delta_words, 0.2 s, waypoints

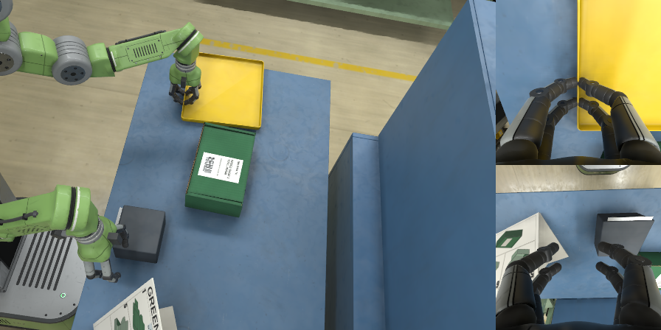R -160 1074 370, 20 98 -2, 11 0 99, 58, tips 18 -37 147, 18 37 146, -18 37 147, -18 -37 147. L -36 1226 961, 0 100 0, 100 0 -7, 0, tips 19 5 145, 18 -7 146, -18 -6 146, -18 6 146. Base. Camera 2064, 12 85 51, 99 -13 0

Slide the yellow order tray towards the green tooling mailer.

R right 0 tipaway 0 open 1t500499499i500500500m500500499r500500500 L left 35 near 13 tipaway 0 open 1t500469478i500543464m500544463r500456463 B500500500
